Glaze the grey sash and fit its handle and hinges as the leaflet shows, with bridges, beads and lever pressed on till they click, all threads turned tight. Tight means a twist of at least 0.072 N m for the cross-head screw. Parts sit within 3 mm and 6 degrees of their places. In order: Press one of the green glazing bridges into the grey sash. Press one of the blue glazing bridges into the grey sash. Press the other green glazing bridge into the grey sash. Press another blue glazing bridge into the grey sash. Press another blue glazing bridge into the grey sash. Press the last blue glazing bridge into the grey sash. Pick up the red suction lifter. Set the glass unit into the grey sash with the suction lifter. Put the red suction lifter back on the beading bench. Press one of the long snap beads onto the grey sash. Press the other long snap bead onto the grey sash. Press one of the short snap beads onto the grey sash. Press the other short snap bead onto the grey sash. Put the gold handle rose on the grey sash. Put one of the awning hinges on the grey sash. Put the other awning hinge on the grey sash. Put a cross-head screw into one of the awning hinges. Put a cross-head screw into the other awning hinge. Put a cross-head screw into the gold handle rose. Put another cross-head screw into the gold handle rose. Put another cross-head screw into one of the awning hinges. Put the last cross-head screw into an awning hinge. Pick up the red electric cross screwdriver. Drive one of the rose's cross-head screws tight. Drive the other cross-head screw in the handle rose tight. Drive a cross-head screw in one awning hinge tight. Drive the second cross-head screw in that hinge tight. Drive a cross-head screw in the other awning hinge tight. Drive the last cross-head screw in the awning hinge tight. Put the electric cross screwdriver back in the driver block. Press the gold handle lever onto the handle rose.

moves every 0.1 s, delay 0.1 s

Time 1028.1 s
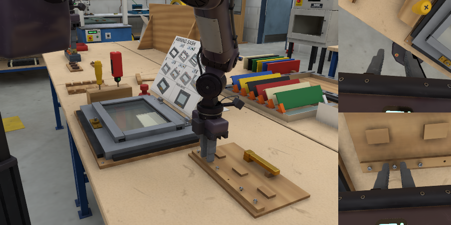C522 R526609427500600499543500410021e512492370 L399550546499600500581501442040e327465543

hold
hold
R499499500500500499479
hold
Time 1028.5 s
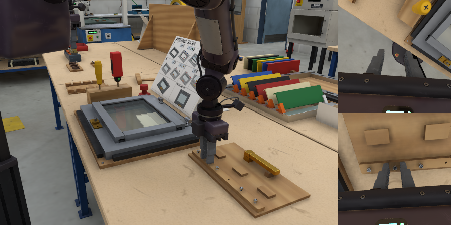C522 R526609427500600500543500410021e512492371 L399550546499600500581501442040e327465542

R499499499
hold
hold
hold
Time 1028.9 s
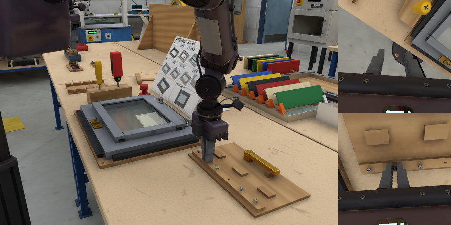C522 R526609427501600500543499410008e512492371 L399550546499600500581501442040e327465542

hold
R499493500
R499482500
R497472503
R494465509500499500500
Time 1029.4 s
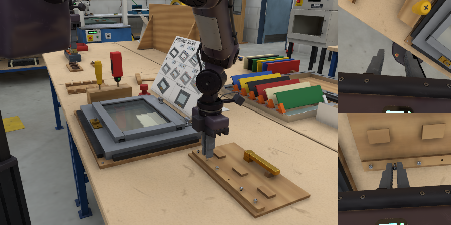C522 R526604427501600500543499410008e510492369 L399550546499600500581501442040e327465542

R490468522500497501500
R486479538500496501500
R482488551499496500500
R480492558500496500500
